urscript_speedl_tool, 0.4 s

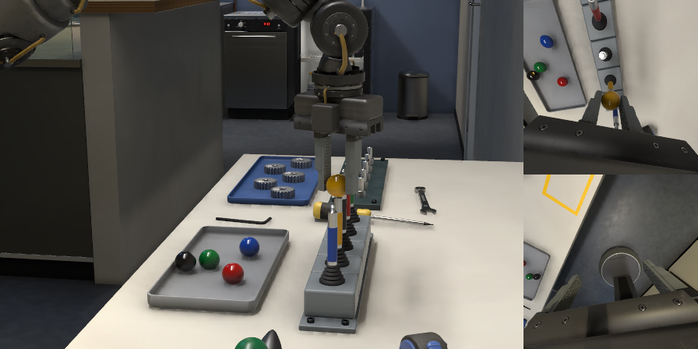R -401 184 951, 0 100 0, -82 0 -57, 110. L 100 294 1145, 1 100 0, 84 -1 -55, 31. Camera 456, 0 24 97, 100 1 0

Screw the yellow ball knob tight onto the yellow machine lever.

speedl(in_tool([0.000, 0.000, 0.000, 0.00, 0.00, 0.00]), a=5) # right
rq_move(0) # right
speedl(in_tool([0.000, 0.000, 0.000, 0.01, 0.00, 1.59]), a=5) # left
rq_move(255) # left
